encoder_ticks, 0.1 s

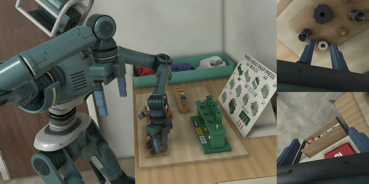R joints 129 57 -100 108 -63 105 -127, 383 -260 410, 0 0 -100, 0 100 0, 110. L joints 69 27 -97 104 67 -80 55, 381 64 42, 0 0 -100, 43 90 0, 35. Torso joints 423. Base. Camera 763 -889 735, -40 83 -39, 92 38 -12
3516,2698,909,3279,1337,3242,601,110,2830,2351,949,3231,2815,1143,2674,35,423,0,0,2048

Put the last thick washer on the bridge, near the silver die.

3516,2698,909,3279,1337,3242,601,110,2830,2351,949,3231,2815,1143,2674,32,423,0,0,2048
